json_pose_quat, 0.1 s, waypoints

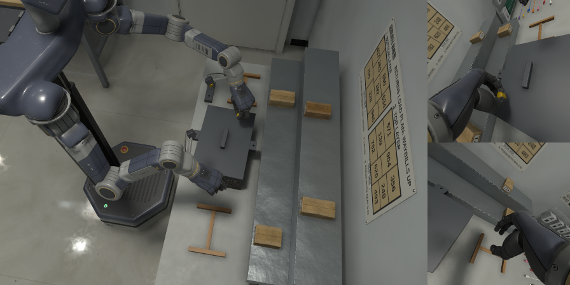R 546 -240 232, 1 3 -100, 100 -9 0, 33, tips 14 23 125, 24 71 125, 6 70 125, -10 40 66, -21 39 60. L 600 88 191, 0 0 -100, -64 77 0, 8, tips 15 -37 123, 23 -59 125, 5 -60 124, -10 -42 56, -22 -42 51. Base. Camera 621 -654 1312, -8 47 -88, 99 17 0
{"right": {"position": [0.546, -0.240, 0.232], "rotation": [0.009, -0.740, -0.673, -0.013], "gripper": 0.033, "thumb": [0.014, 0.023, 0.125], "index": [0.024, 0.071, 0.125], "middle": [0.006, 0.070, 0.125], "ring": [-0.010, 0.040, 0.066], "little": [-0.021, 0.039, 0.060]}, "left": {"position": [0.600, 0.088, 0.191], "rotation": [0.001, 0.341, -0.940, 0.000], "gripper": 0.008, "thumb": [0.015, -0.037, 0.123], "index": [0.023, -0.059, 0.125], "middle": [0.005, -0.060, 0.124], "ring": [-0.010, -0.042, 0.056], "little": [-0.022, -0.042, 0.051]}, "base": [0.000, 0.000, 0.000]}

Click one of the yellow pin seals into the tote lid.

{"right": {"rotation": [0.005, -0.736, -0.677, -0.009], "gripper": 0.034, "thumb": [0.015, 0.023, 0.125], "index": [0.024, 0.071, 0.126]}, "left": {"position": [0.645, 0.035, 0.196], "rotation": [0.001, 0.347, -0.938, 0.000], "gripper": 0.000, "thumb": [0.018, -0.062, 0.112], "index": [0.021, -0.045, 0.120], "middle": [0.005, -0.047, 0.118], "ring": [-0.011, -0.042, 0.056]}, "base": [0.001, 0.000, 0.000]}
